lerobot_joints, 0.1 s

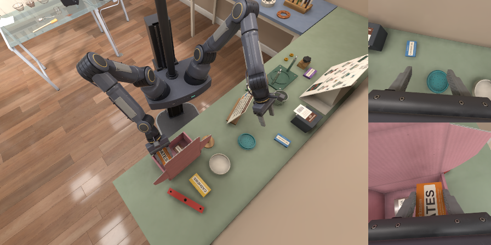R joints 32 25 27 117 89 -15 59, 524 -261 150, 60 8 -79, 15 -99 1, 54. L joints 1 24 4 96 124 -40 57, 585 285 241, 51 21 -83, 38 -93 0, 72. Torso joints 568. Base. Camera 814 -237 1028, -44 15 -88, 41 91 -5
{"right_j1.pos": 31.9, "right_j2.pos": 25.1, "right_j3.pos": 26.8, "right_j4.pos": 117.2, "right_j5.pos": 88.8, "right_j6.pos": -15.2, "right_j7.pos": 58.8, "right_grip.pos": 49, "left_j1.pos": 0.7, "left_j2.pos": 24.3, "left_j3.pos": 4.0, "left_j4.pos": 95.8, "left_j5.pos": 124.0, "left_j6.pos": -39.7, "left_j7.pos": 57.2, "left_grip.pos": 65, "t1.pos": 568.4, "forward.pos": 0.0, "left.pos": 0.0, "turn_left.pos": 0.0}

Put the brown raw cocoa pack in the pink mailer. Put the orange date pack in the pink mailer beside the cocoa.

{"right_j1.pos": 32.0, "right_j2.pos": 26.8, "right_j3.pos": 28.4, "right_j4.pos": 116.9, "right_j5.pos": 94.1, "right_j6.pos": -13.8, "right_j7.pos": 49.6, "right_grip.pos": 44, "left_j1.pos": 1.0, "left_j2.pos": 30.9, "left_j3.pos": -1.1, "left_j4.pos": 94.0, "left_j5.pos": 119.6, "left_j6.pos": -32.2, "left_j7.pos": 61.3, "left_grip.pos": 65, "t1.pos": 568.7, "forward.pos": 0.1, "left.pos": 0.2, "turn_left.pos": 0.0}
